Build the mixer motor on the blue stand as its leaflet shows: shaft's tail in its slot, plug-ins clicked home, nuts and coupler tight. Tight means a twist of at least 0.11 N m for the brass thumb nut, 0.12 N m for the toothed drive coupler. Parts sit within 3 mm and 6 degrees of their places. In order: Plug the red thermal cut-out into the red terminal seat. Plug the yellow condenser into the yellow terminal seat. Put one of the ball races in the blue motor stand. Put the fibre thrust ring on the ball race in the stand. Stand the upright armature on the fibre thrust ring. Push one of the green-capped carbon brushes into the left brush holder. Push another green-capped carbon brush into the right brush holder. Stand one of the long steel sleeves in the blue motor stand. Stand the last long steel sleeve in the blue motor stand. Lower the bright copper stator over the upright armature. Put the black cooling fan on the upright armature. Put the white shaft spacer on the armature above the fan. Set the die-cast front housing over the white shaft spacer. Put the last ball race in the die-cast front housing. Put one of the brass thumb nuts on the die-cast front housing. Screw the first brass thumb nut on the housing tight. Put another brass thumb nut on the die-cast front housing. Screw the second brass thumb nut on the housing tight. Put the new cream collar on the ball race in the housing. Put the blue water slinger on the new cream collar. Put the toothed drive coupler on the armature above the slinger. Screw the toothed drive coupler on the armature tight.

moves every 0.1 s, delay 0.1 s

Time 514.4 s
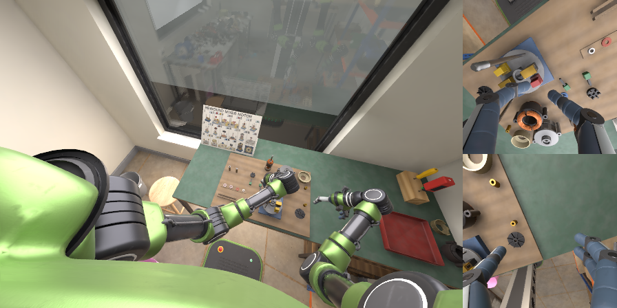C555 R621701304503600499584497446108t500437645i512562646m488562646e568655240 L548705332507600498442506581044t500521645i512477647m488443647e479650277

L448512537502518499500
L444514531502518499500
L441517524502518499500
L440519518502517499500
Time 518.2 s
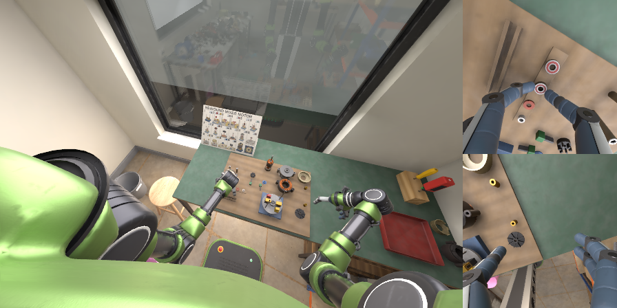C555 R621701304503600499584497446108t500437645i512562646m488562646e568655240 L499731349508600497492503600035t500516645i512484647m488443647e449657262

Lt500496500i500504500
Lt500495499i500504500
Lt500493498i500505499
Lt500492498
Lt500494498
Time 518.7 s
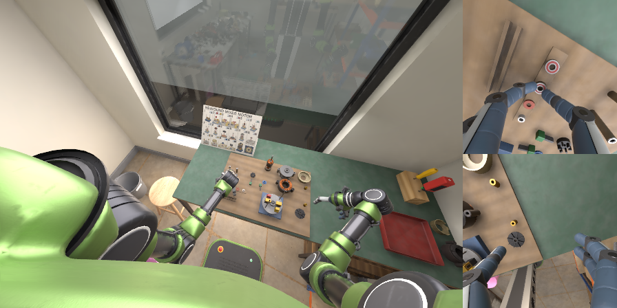C555 R621701304503600499584497446108t500437645i512562646m488562646e568655240 L499730349508600497492503600028t500510646i512488647m488443647e449657262

Lt500496498
Lt500498498
hold
hold
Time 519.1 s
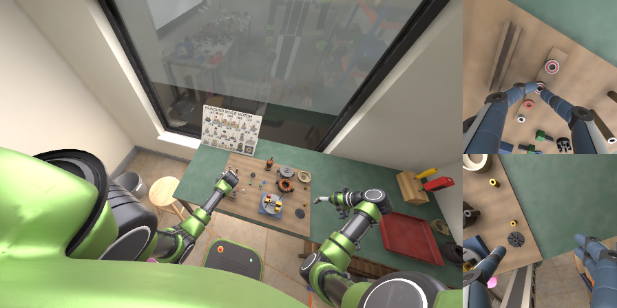C555 R621701304503600499584497446108t500437645i512562646m488562646e568655240 L499730349508600497492503600027t500510645i512488647m488443647e449657262

Lt500501501
Lt500502502
Lt500503502
L499499499
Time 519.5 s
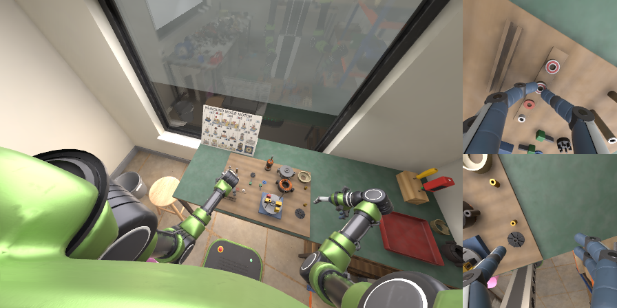C555 R621701304503600499584497446108t500437645i512562646m488562646e568655240 L499730349508600497492503600028t500510646i512488647m488443647e449657262

L499495499
L502487498t500502500
L507475496
L515463491t500498499
